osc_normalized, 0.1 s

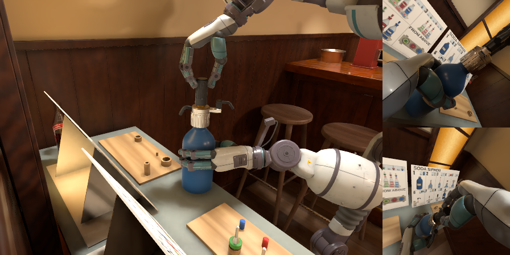R 567 -246 339, 1 3 -100, 88 -48 -1, 24, tips 21 35 153, 34 79 155, 9 79 154. L 572 -255 126, 47 -87 -17, -88 -47 -1, 84, tips 22 -7 153, 30 -111 155, 6 -112 154. Base. Camera 845 368 498, -35 -85 -40, -93 36 3

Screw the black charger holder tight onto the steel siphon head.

[0.000, 0.000, 0.000, 0.002, -0.006, -0.331, 0.86, 0.000, 0.000, 0.000, 0.000, 0.000, 0.000, 0.000, 0.000, 0.000, 0.000, 0.000, 0.000, 0.000, 0.000, 0.000, -0.16, 0.000, 0.000, 0.000, 0.000, 0.000, 0.000, 0.000, 0.000, 0.000, 0.000, 0.000, 0.000]
